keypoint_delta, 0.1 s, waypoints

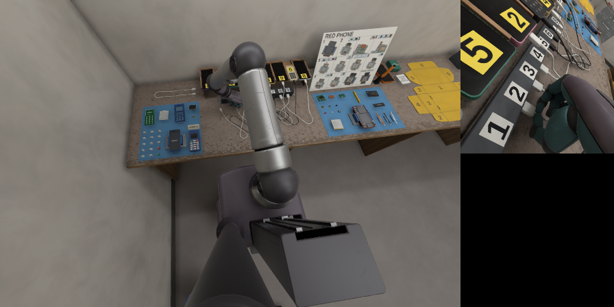R 35 777 620, 0 100 -1, 99 0 13, 0, tips 16 40 107, 19 52 108, 6 44 71, -10 40 63, -21 39 57. Base. Camera 793, 0 93 36, 100 0 0

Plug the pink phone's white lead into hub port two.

R498500507495500500504500501t503512492i502487491m500500495r500500496l500500497 B500500500
